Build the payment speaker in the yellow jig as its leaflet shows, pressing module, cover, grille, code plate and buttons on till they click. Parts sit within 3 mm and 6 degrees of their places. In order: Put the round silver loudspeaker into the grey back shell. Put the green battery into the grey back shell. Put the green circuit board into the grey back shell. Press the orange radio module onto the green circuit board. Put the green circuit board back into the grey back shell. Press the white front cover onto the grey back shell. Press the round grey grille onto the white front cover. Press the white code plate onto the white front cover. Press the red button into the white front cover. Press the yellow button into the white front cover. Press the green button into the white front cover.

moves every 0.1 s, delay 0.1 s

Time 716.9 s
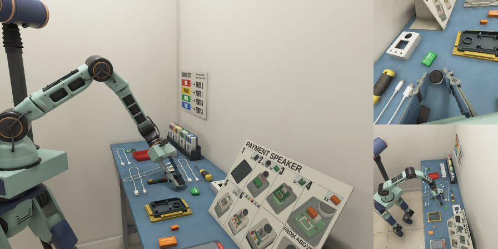C513 R489622515554572456437500422038e413502509

R500488500
R499479498500498500500
R498472493500497500500
R496468482500495500500
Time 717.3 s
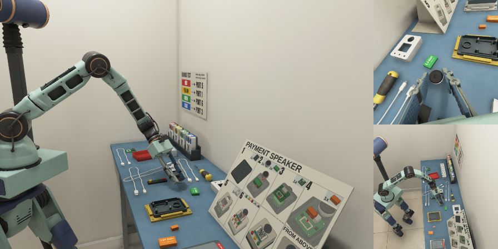C513 R489616515555572457439500421038e411498508

R492470472500494500500
R489479463500493500500
R488489458500493500500
R488497456499493500500
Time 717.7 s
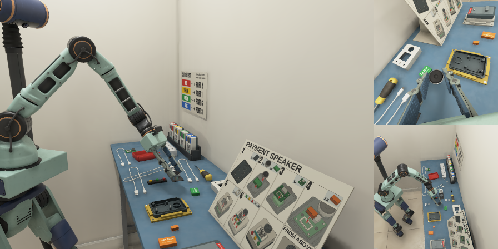C513 R484605501559572463447500415038e402485498

R488501455499493500500
R488505459500494500500
R489510464500494500500
R492514475500496500500
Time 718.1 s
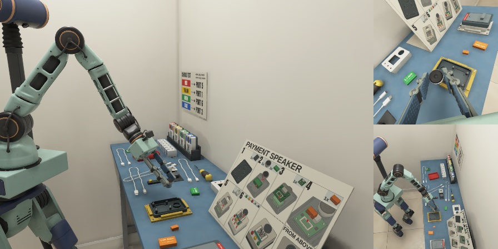C513 R478606483562572469456500410038e397478489

R496517485500497500500
R498513493
R499507498
R500503500
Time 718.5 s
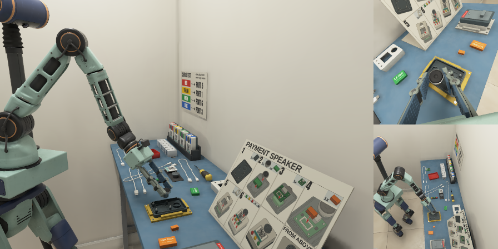C513 R476612477564572472459500409038e401480485

hold
R500500500
hold
R501500500
R509501497
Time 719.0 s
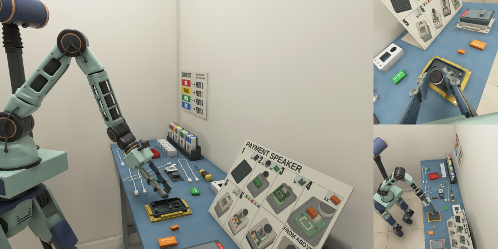C513 R476612477563572472459500409038e401481485

R517503495
R521505494
R520505494500499500500
R513505496
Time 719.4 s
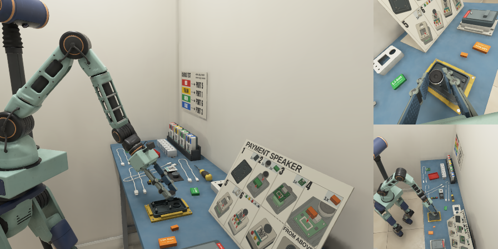C513 R482614475563572472459500409038e404483484

R505505498
R502503500
hold
hold
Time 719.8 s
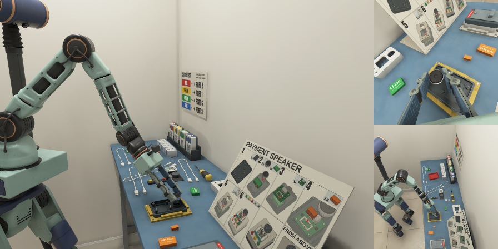C513 R486616474564572472460500408038e407485483

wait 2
R501501500500501500500
R501502500
R501503500
R501503500
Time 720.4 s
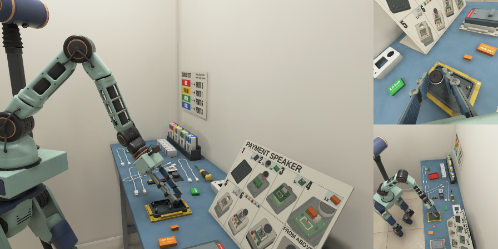C513 R486616474563572472459500409038e407486483

R501502500
R501502500
R501502500
hold
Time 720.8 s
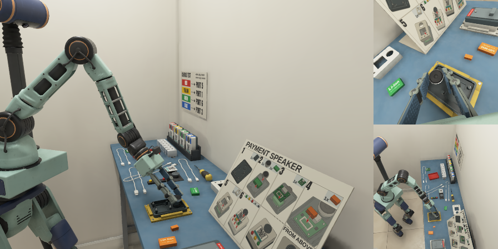C513 R486617474563572472459500409038e408487483

R500502500
R500502500
R500502500
R500502501
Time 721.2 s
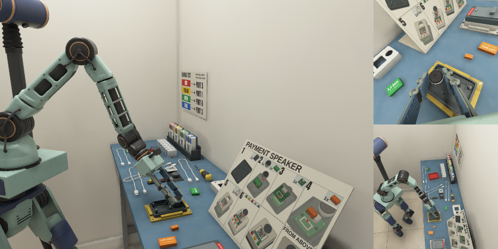C513 R487618474563572472459500409038e409488483

R500502501
R500502500
R500502500
R500502500
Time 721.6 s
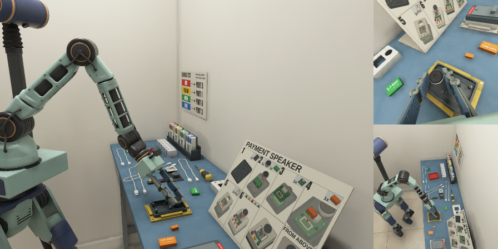C513 R487619474563572472459500409038e410488483

R500502500
R500503500
R500500500
hold
hold
